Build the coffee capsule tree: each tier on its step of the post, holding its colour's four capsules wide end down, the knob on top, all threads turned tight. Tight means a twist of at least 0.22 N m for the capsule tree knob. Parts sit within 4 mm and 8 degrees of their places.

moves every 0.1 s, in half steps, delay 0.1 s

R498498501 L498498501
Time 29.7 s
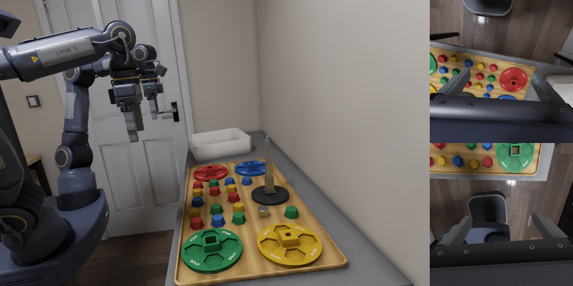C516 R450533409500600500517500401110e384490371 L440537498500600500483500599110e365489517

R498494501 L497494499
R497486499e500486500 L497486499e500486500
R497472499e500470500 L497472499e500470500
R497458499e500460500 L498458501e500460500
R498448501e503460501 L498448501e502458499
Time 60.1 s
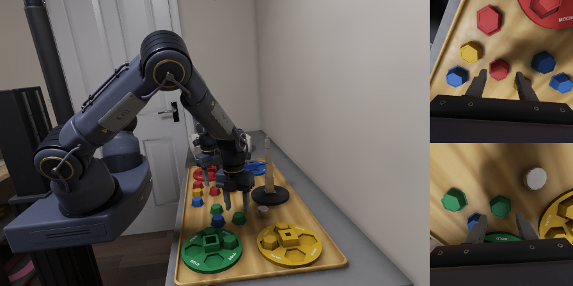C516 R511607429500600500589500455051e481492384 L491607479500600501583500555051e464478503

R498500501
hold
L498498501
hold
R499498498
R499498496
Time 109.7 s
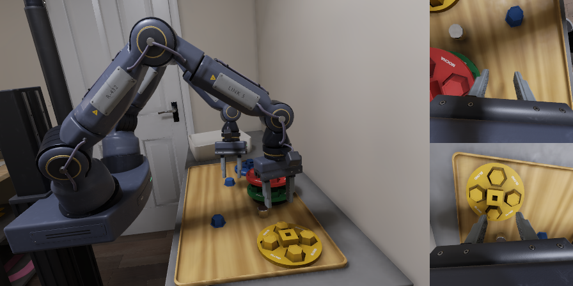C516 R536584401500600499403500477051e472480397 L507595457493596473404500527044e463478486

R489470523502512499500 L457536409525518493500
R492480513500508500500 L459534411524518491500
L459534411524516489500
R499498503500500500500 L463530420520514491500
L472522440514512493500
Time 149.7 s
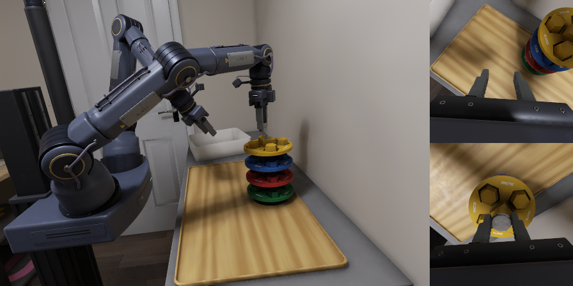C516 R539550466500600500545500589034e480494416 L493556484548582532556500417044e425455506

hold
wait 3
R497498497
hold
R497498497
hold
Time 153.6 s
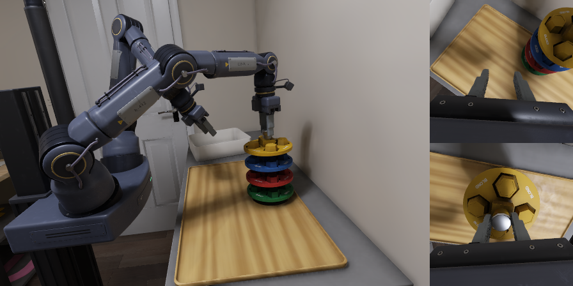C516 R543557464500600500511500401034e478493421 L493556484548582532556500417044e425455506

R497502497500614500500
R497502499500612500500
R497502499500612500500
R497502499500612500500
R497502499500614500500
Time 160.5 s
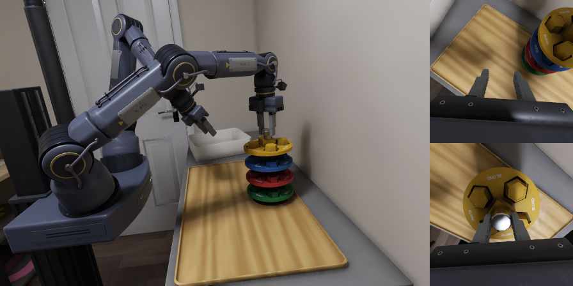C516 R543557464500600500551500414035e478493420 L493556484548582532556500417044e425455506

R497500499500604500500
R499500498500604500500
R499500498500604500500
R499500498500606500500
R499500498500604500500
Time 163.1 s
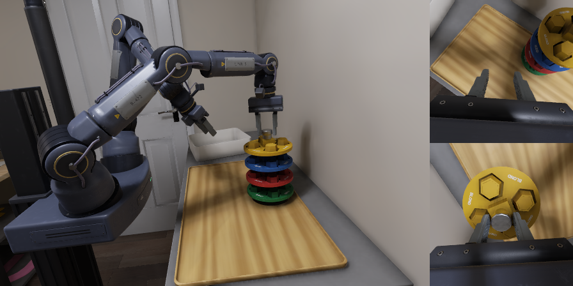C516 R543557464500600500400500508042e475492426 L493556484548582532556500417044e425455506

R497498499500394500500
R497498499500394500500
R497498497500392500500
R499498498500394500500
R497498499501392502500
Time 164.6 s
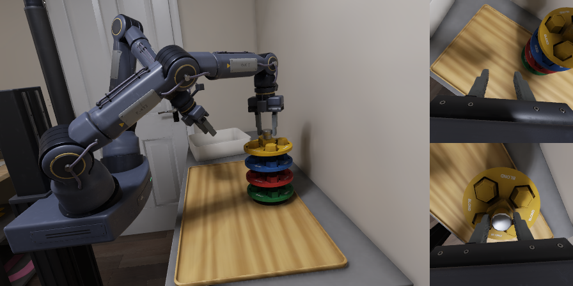C516 R543557464500600500594500465042e479494418 L493556484548582532556500417044e425455506

R498498501500394500500
R497498499500396500500
R497498499500394500500
R497498499500392500500
R497500499500418500500
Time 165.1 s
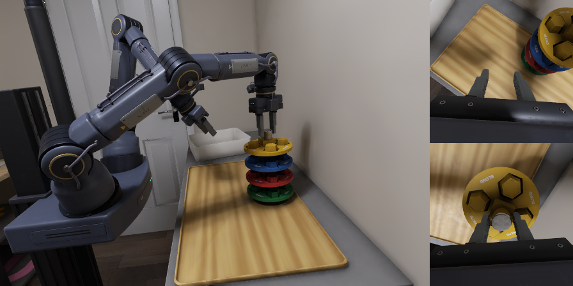C516 R543557464500600500575500566042e481496416 L493556484548582532556500417044e425455506

R497498499500458500500
R497498499
hold
hold
R497498499502500499485
hold
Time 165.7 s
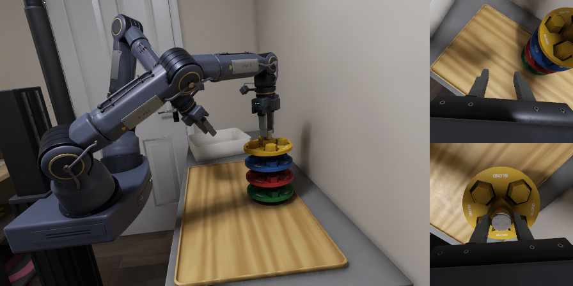C516 R543557464500600500562500579042e481497416 L493556484548582532556500417044e425455506

hold
hold
hold
hold
R497500499500524500490
R497500499500566500500
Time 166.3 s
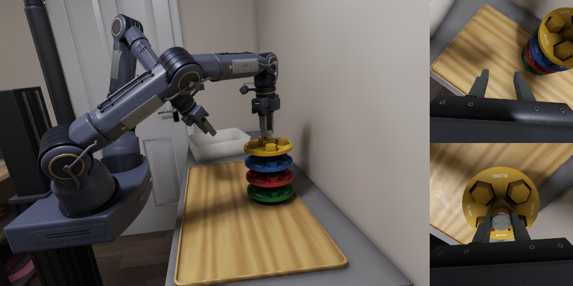C516 R543557464500600500562500579035e481496415 L493556484548582532556500417044e425455506

R497500499500596500500
R497500499500604500500
R497500499498608501500
R497500499498606501500e500504506
R497500499500606500500
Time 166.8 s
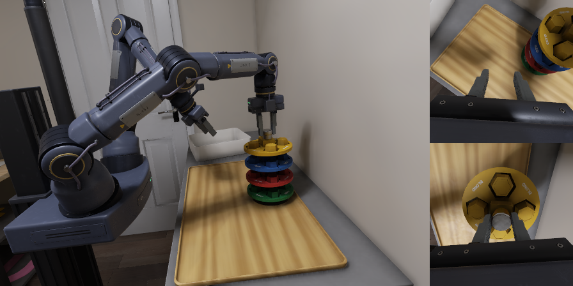C516 R543557464500600500600500500034e480495417 L493556484548582532556500417044e425455506

R497500499500606500500
R497500499500608500500
R497500499500608500500
R497500499500604500500
R497500499500604500500
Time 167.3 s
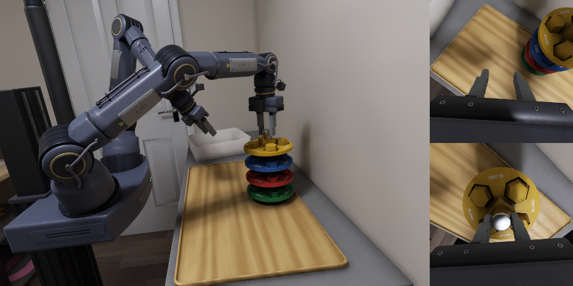C516 R543557464500600500555500417034e479494419 L493556484548582532556500417044e425455506

R497500499500606500500
R497500499500606500500
R499500498500606500500
R499500498500608500500
R499500498500606500500
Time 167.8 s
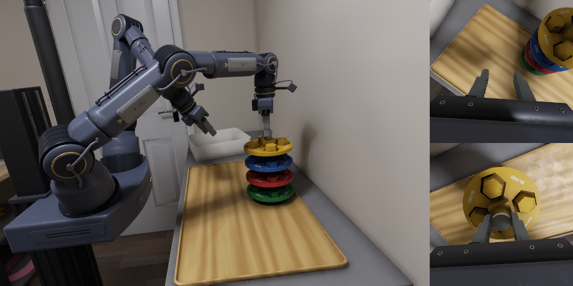C516 R543557464499600500462500408034e477493422 L493556484548582532556500417044e425455506

R497500499499606498500
R497500499499608498500
R497500497500606500500
R497500497500604500500
R497500497500606500500
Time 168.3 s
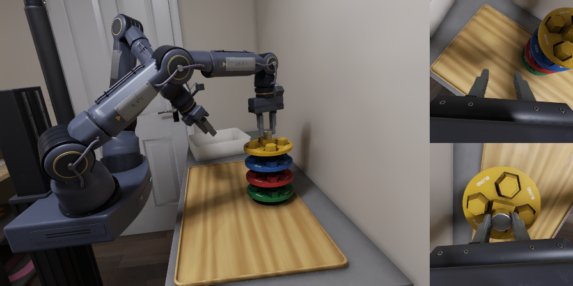C516 R543557464500600500404500471034e476492424 L493556484548582532556500417044e425455506

R497500497500608500500
R497500497500608500500
R497500497498582501500
R497500497498542501500
hold
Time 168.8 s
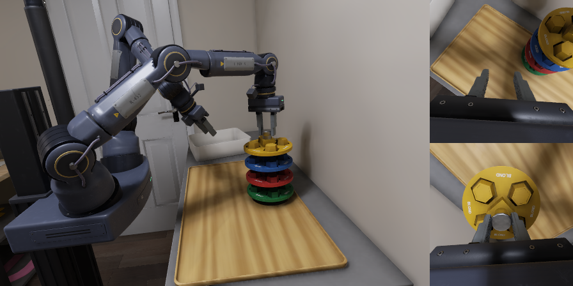C516 R543557464500600500421500562034e474491428 L493556484548582532556500417044e425455506

hold
R497500497500498500510
R497500497500498500508
hold
hold
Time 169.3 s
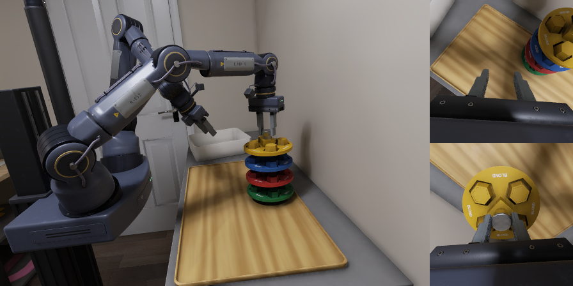C516 R543557464500600500422500563044e474491427 L493556484548582532556500417044e425455506

R498498501500492500500
R498498501500454500500
R497500499500414500500
R497498497500392500500
R497498499502392499500
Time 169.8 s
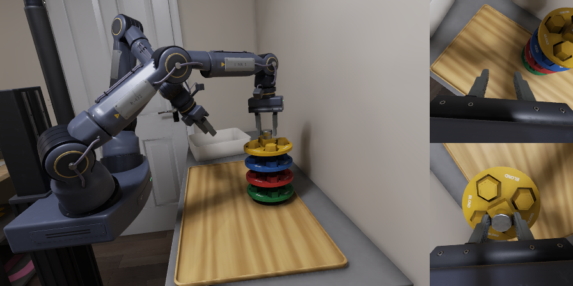C516 R543558464500600500403500525042e474492427 L493556484548582532556500417044e425455506

R497498499502390499500
R497498499500388500500
R499498498500388500500
R499498498500392500500
R497498499500390500500
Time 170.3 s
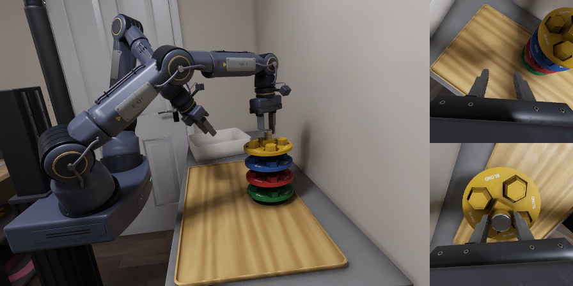C516 R543557464500600500436500424042e476492423 L493556484548582532556500417044e425455506

R497498499500388500500e512510485
R497498499500390500500
R497498499500392500500
R497498499500390500500
R497500497500388500500
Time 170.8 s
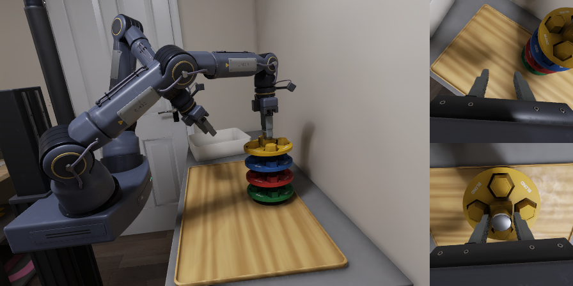C516 R543557464500600500532500405042e478494420 L493556484548582532556500417044e425455506

R497500499500390500500
R498498501500392500500
R497498499500390500500
R497498499500392500500
R497498499500390500500
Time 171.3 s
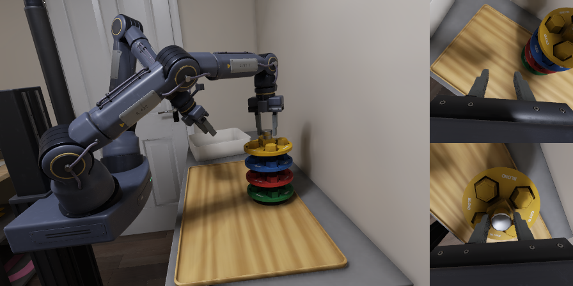C516 R543557464500600500597500477042e480495417 L493556484548582532556500417044e425455506

R497498499500388500500
R497500499500388500500
R497500499500388500500
R497498499500390500500
R497498499500390500500
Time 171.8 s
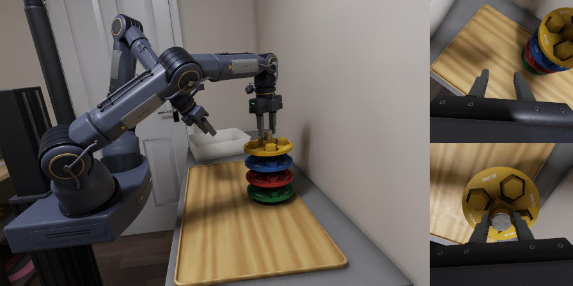C516 R543557464500600500576500565042e481496416 L493556484548582532556500417044e425455506

R497498499502392499500
R497498499502398499500
R497498499500434500500
R498500501500478500500
R498498501500496500500
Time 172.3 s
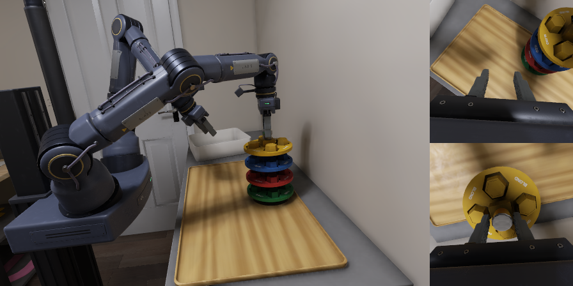C516 R543557464500600500507500600042e482497414 L493556483548582532556500417044e425455506

hold
hold
R497498499500500500484
hold
hold
hold
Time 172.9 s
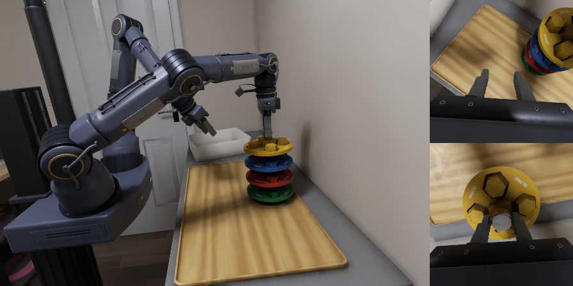C516 R543557464500600500506500600035e482498414 L493556484548582532556500417044e425455506

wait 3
R497500499
R497502499500508500500
R497504499500544500500
R497504499500582500500e500502500
R497504499500602500500
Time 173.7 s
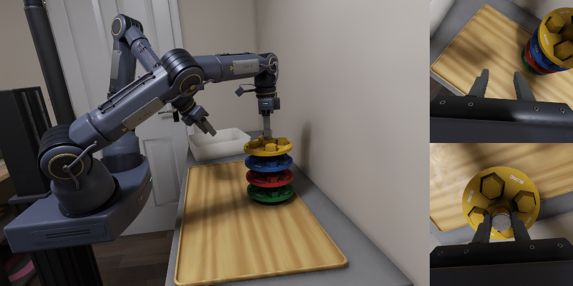C516 R543557464500600500536500593035e482497415 L493556484548582532556500417044e425455506

R497504499500604500500
R497504499500604500500
R497504499500608500500
R497504499500606500500
R497504499500606500500
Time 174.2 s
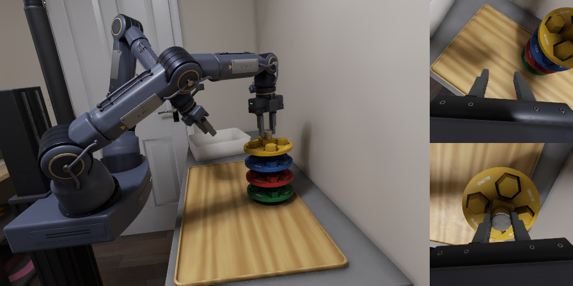C516 R543557464500600500597500524035e481496416 L493556484548582532556500417044e425455506

R497504499498606501500
R497506499498606501500
R497506499500608500500
R497506499500606500500
R497506499500606500500
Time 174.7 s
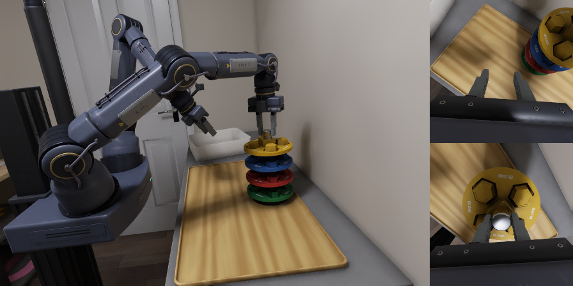C516 R543557464500600500580500441035e479494418 L493556484548582532556500417044e425455506

R497506499500606500500
R497506499500606500500
R497506499500608500500
R499506498500604500500
R499506498500606500500e500504506
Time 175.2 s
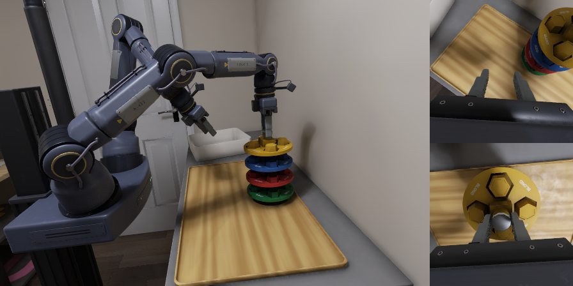C516 R543557464500600500488500401035e477493421 L493556484548582532556500417044e425455506

R499506498500608500500
R499508498500606500500
R499508498500604500500
R499508496500606500500
R497508497500604500500
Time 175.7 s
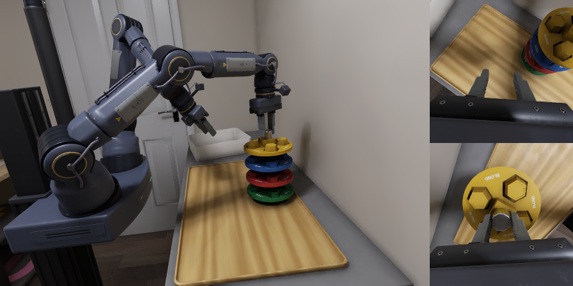C516 R543557464500600500416500445035e476492423 L493556484548582532556500417044e425455506

R497508497500606500500
R497508497500606500500
R497508497500600500500
R497508497498566501500
R497506499498528501500
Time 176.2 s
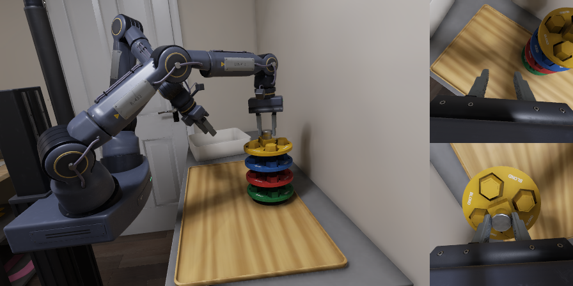C516 R543558464500600500405500531035e474491426 L493556484548582532556500417044e425455506

hold
hold
R497506499500504500516
hold
hold
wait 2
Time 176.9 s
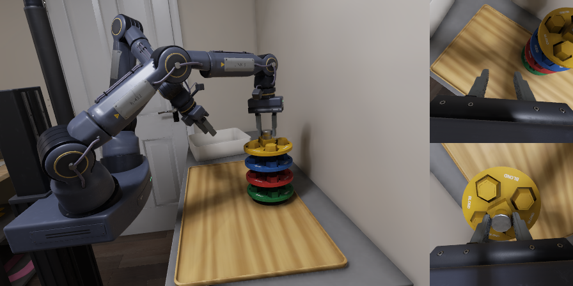C516 R543558464500600500407500536046e474492427 L493556484548582532556500417044e425455506

hold
R497494497
R492476496
R484458491
R461448480
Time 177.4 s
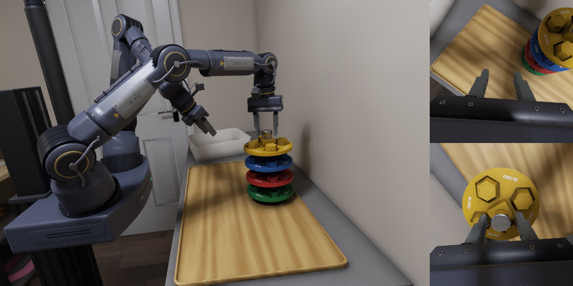C516 R542554463500600500407500537051e473489426 L493556484548582532556500417044e425455506

R438448469
R427454463 L497498499
R422460460
R422468460501500502500
R419476459e442446444
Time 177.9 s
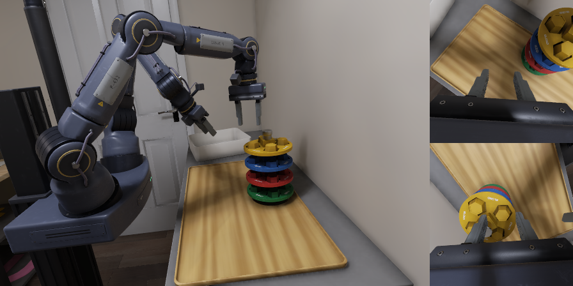C516 R523543454500600500407500537051e457469415 L493556484548582532556500417044e425455506

R419492457
R422510460
R438518469
R456520478
R476514487
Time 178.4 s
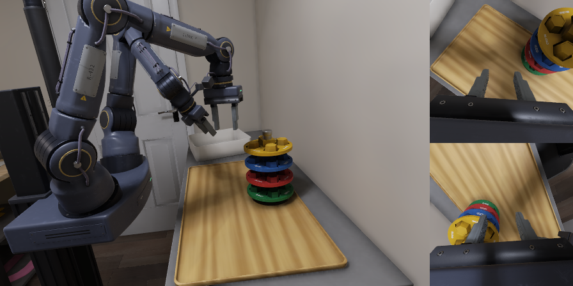C516 R506545445500600500407500537051e445460403 L493556484548582532556500417044e425455506

hold
hold
R498498501
hold
hold
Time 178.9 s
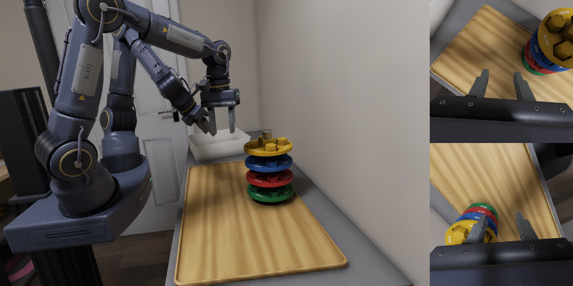C516 R505546445500600500407500537051e445460403 L493556484548582532556500417044e425455506

hold
hold
hold
hold
hold
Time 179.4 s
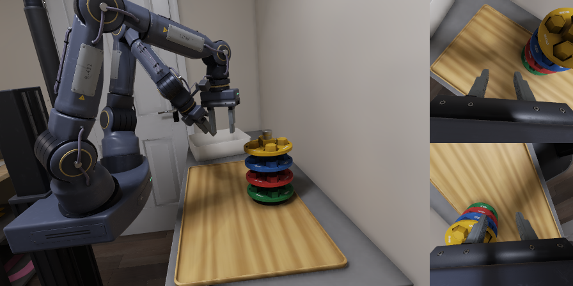C516 R505546445500600500407500537051e445460403 L493556484548582532556500417044e425455506

done
